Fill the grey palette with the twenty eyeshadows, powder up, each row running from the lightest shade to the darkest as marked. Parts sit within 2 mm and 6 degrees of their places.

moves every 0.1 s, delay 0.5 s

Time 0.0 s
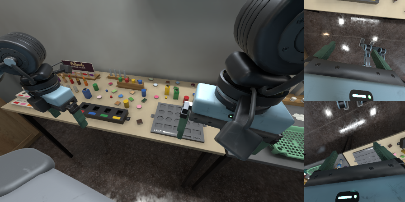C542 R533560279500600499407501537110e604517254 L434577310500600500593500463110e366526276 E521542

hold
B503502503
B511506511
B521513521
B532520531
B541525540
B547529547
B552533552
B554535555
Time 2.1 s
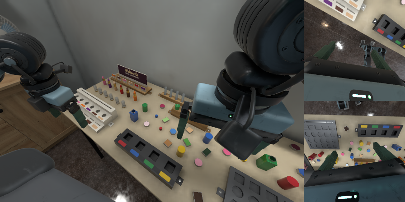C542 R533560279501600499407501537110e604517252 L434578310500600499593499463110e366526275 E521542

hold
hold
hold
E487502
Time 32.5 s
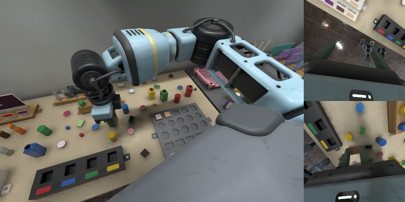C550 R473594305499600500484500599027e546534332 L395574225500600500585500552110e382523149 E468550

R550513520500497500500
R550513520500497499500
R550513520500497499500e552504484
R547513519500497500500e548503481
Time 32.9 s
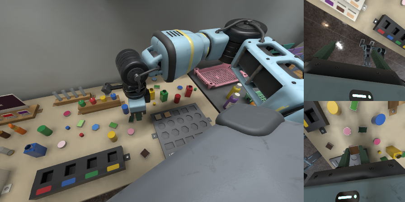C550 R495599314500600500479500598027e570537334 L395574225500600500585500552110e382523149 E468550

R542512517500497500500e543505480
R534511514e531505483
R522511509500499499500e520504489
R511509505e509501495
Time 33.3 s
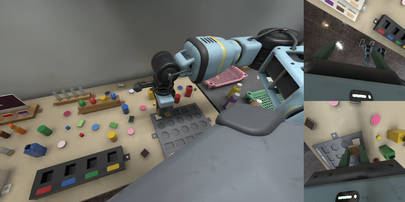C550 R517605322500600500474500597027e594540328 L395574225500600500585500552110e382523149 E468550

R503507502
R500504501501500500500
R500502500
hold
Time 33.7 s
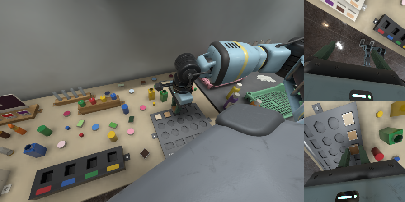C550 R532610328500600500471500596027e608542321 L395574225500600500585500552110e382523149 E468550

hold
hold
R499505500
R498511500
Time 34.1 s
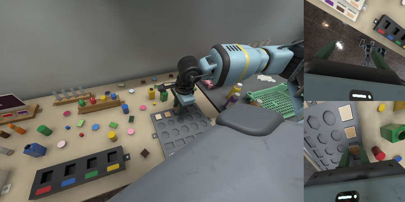C550 R533612328500600500471500596027e608542320 L395574225500600500585500552110e382523149 E468550

R499513500
R500511500
R500508500
R500505500
hold
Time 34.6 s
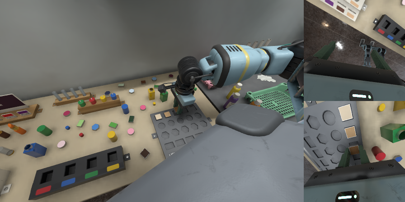C550 R533613328500600500471500596027e608543321 L395574225500600500585500552110e382523149 E468550

R500501500
hold
hold
R500501500500500500505
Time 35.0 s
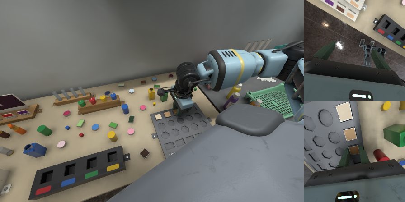C550 R533618328500600500471500596027e607544321 L395574225500600500585500552110e382523149 E468550

hold
hold
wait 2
R500500499
R499494498
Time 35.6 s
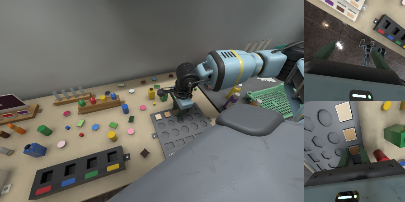C550 R533618328500600500471500596032e607544321 L395574225500600500585500552110e382523149 E468550

R497486495500499500500
R491479489500496500500
R484477479500492500500
R476479470500489500500
R472484463500487500500e469491516
R469489459500485500500
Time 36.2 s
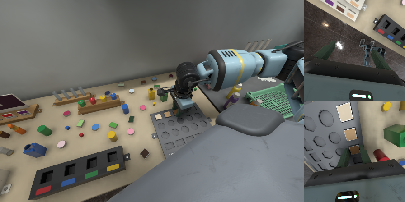C550 R532615327500600500470500595032e607544321 L395574225500600500585500552110e382523149 E468550

R468492457500485500500
R467496457499485500500
R467500457499485500500
R468504459500486500500
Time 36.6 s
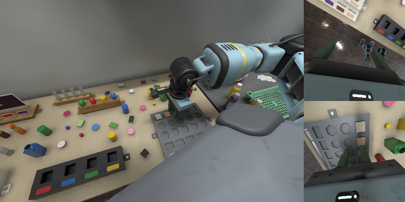C550 R522606315500600500456500590032e598540326 L395573225500600500585500552110e382523149 E468550

R469508461500487500500e442503504
R475511468499489500500
R483512477499492500500
R490510487500495500500
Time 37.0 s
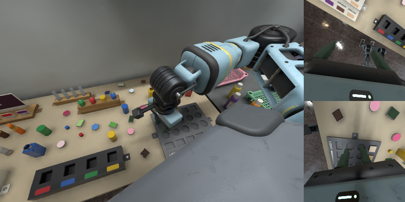C550 R508603297500600500437500578032e576539333 L395573224500600500585500552110e382523149 E468550

R495505494
R499502498
hold
hold
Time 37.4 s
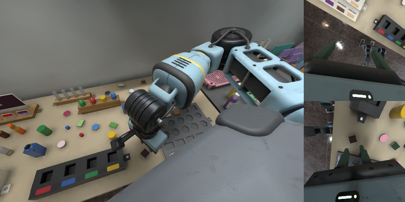C550 R497608283500600500425500566032e555542334 L395574225500600500585500552110e382523149 E468550

hold
R499504501500500500508
R499508501
R500512500
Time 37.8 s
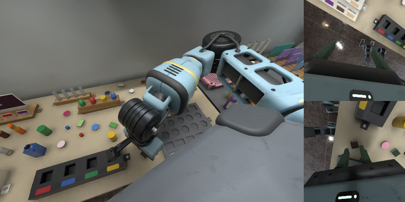C550 R496610282500600500424500565032e552543333 L395574225500600500585500552110e382523149 E468550

R500514500
R500514500
R500513500
R500510500
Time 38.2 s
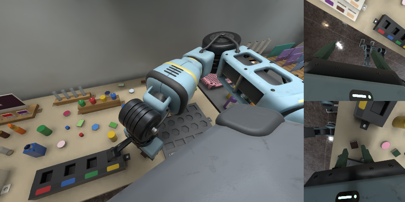C550 R496611282500600500424500565040e552544333 L395574225500600500585500552110e382523149 E468550

R500506500
R500503500
hold
hold
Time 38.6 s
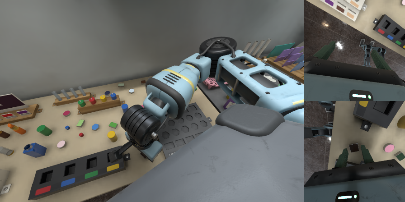C550 R496617282500600500424500565040e552548333 L395574225500600500585500552110e382523149 E468550

hold
R500500500500501500485
hold
hold
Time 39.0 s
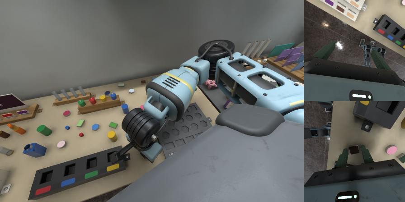C550 R496619282500600500424500565040e552550333 L395574225500600500585500552110e382523149 E468550

hold
R500499500
R500498500
R501493501
R504486504
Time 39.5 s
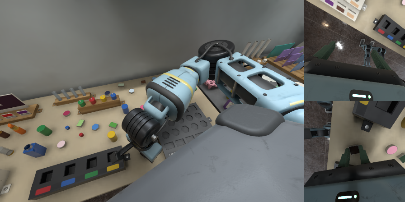C550 R496619282500600500424500566027e552550333 L395574225500600500585500552110e382523149 E468550

R510481511500503500500e518484503
R517479521500506500500e532482503
R525481530500508500500e548483502
R531486536500510500500
R535489539500511500500
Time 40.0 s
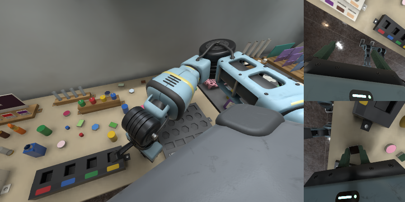C550 R497616283500600500424500566027e554548333 L395574225500600500585500552110e382523149 E468550

R536492539500511500500
R537494539500511500500
R539496538500511500500e556496479
R541498536500511500500e553497475
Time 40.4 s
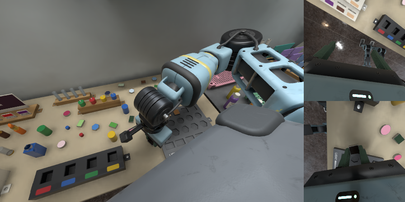C550 R507608295500600500433500574027e572541333 L395574225500600500585500552110e382523149 E468550

R541500535501510500500
R542503534501511499500
R543506532500511499500
R541506531500510500500
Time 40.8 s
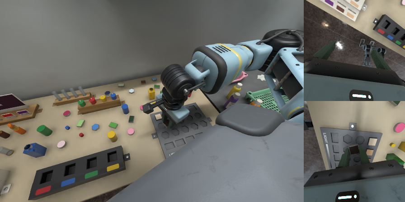C550 R523605311500600500446500584027e598539326 L395573225500600500585500552110e382523149 E468550

R537507527500509500500
R529508520500507500500
R518508513501505500500
R509507506
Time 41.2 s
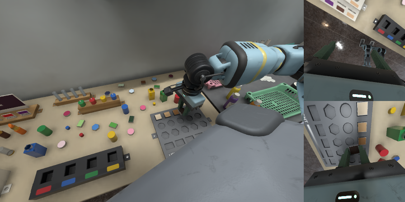C550 R542607325500600500460500592027e617541314 L395574225500600500585500552110e382523149 E468550

R503506502
R500504501
hold
R500501500
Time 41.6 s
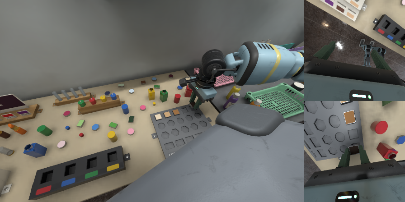C550 R554610334499600500470500595027e625543306 L395574225500600500585500552110e382523149 E468550

hold
hold
hold
R499505499500501500500
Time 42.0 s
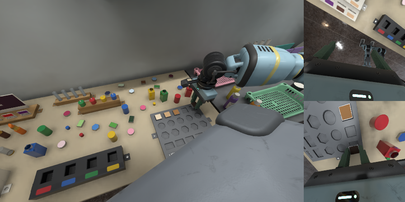C550 R555612335500600500470500595027e625543306 L395574225500600500585500552110e382523149 E468550

R498510499
R499512500
R500511500
R500508500
R500505500
hold
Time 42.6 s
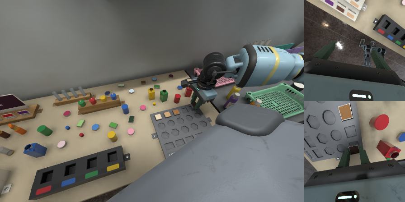C550 R555613335500600500471500596027e625543306 L395574225500600500585500552110e382523149 E468550

hold
R499501500
hold
R499500500500500500505
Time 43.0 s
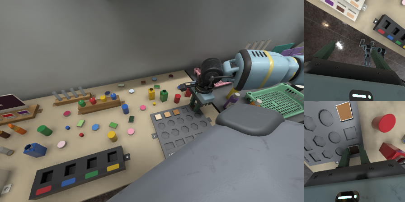C550 R555617335500600500471500596027e624544307 L395574225500600500585500552110e382523149 E468550

hold
hold
hold
hold
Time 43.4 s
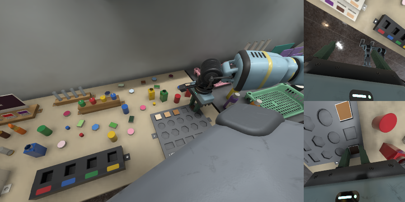C550 R555618335500600500471500596027e624544307 L395574225500600500585500552110e382523149 E468550

R500499500
R500496500
R497490499
R493483497
R482480492
R471480487e482494518
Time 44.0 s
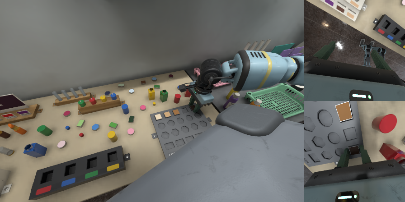C550 R555618335500600500471500596032e624544307 L395574225500600500585500552110e382523149 E468550

R461483484e473493525
R455487481499499500500e464494529
R452491480e459494530
R451493480
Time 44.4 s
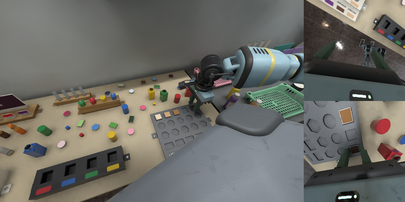C550 R551611333500600501471499596032e623543309 L395574225500600500585500552110e382523149 E468550

R452495479500499500500
R452497479
R451499480
R451501480e445497515
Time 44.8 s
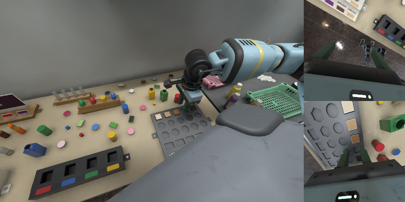C550 R532605326500600500470500596032e608540320 L395574225500600500585500552110e382523149 E468550

R451503480e445497511
R452504480500499500500
R454507481
R458509483
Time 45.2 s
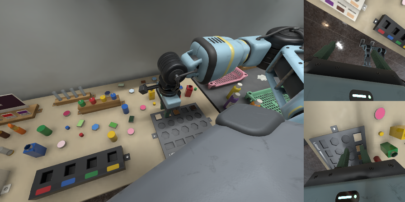C550 R511604317500600500470500595032e586539331 L395574225500600500585500552110e382523149 E468550

R468510487
R480510492500499501500
R490507496
R497504499
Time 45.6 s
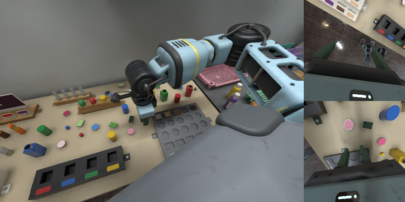C550 R490605309501600500469500595032e562539334 L395574225500600500585500552110e382523149 E468550

R499501500
hold
hold
R500504500500500500510
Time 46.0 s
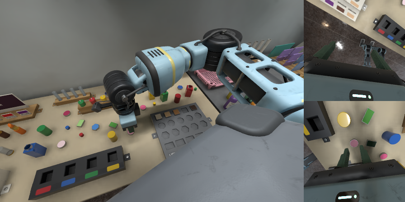C550 R480609305500600500468500595032e551542333 L395574225500600500585500552110e382523149 E468550

R500508501
R500512501
R500514500e500505500
R500515500e500505500
R500513500e500504500
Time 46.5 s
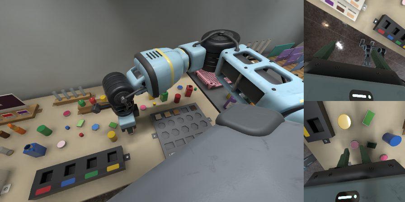C550 R480610305500600500468500595033e551543333 L395574225500600500585500552110e382523149 E468550

R500510500
R500506500
R500503500
hold
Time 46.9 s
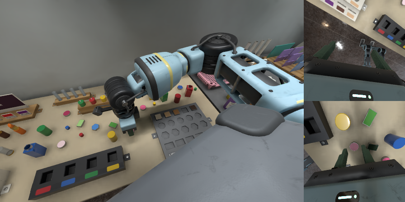C550 R480615305500600500468500595042e550545333 L395574225500600500585500552110e382523149 E468550

hold
R500500500500500500484
hold
hold
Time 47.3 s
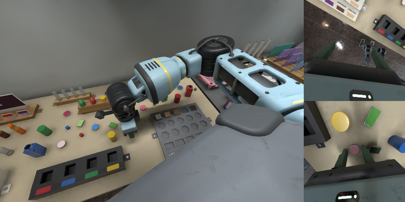C550 R480619305500600500468500595042e550547333 L395574225500600500585500552110e382523149 E468550

hold
hold
R500499500
R500496500
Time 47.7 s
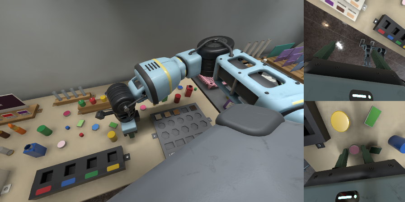C550 R480619305500600500468500595030e550547333 L395574225500600500585500552110e382523149 E468550

R503489501
R509482502
R522478505
R534478507500501500500
R544482509
R551488510
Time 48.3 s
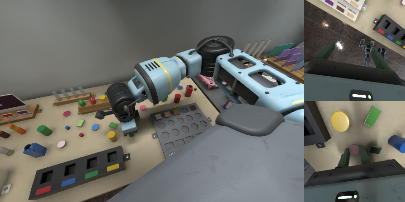C550 R480618305500600500468500595029e551546333 L395574225500600500585500552110e382523149 E468550

R553495511500501499500e559495494
R553499511e558496489
R549504510500501500500e556499485
R542507509e548504483
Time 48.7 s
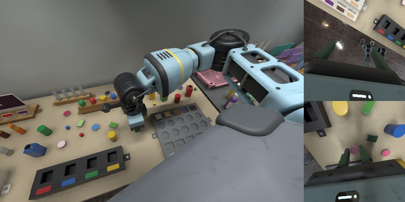C550 R491609307499600501469499595029e566541334 L395574225500600500585500552110e382523149 E468550

R529508507e532505487
R517509504
R507508502
R502505501
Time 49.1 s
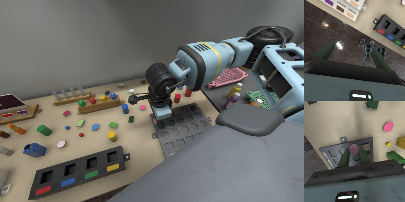C550 R514607312500600500470499595029e591540329 L395574225500600500585500552110e382523149 E468550

hold
hold
hold
R499506500
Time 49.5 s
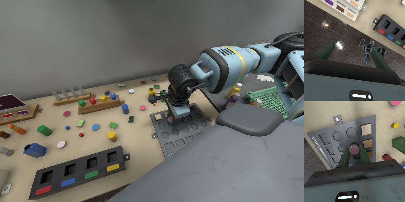C550 R525611314500600500470500595029e600542325 L395574225500600500585500552110e382523149 E468550

R499511500
R499513500
R499511500
R500508500
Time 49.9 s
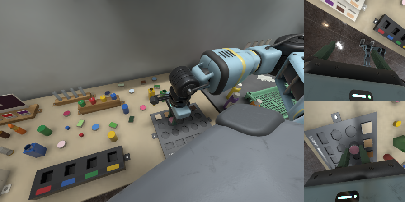C550 R525612314500600500470500595029e600542325 L395574225500600500585500552110e382523149 E468550

R500506500
hold
hold
hold
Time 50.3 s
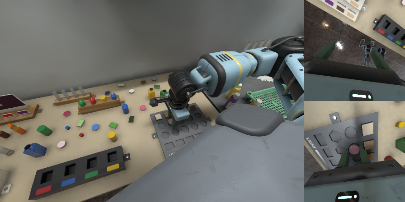C550 R525616314500600500470500595029e599544325 L395574225500600500585500552110e382523149 E468550

R500500501
hold
hold
hold
